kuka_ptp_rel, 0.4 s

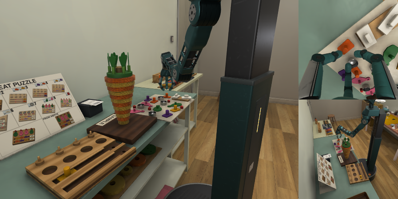R joints 29 30 83 -13 -75 -161, 519 -275 841, -1 1 -100, -65 76 1, 36, tips 0 -27 153, 23 13 153, -23 13 152. Torso joints 651. Base. Camera -354 741 1185, 69 -66 -30, -70 -72 -3

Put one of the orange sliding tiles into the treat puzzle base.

PTP_REL {A1 0.60, A2 0.44, A3 -4.02, A4 0.13, A5 3.59, A6 0.29}
GRIP(36.7)
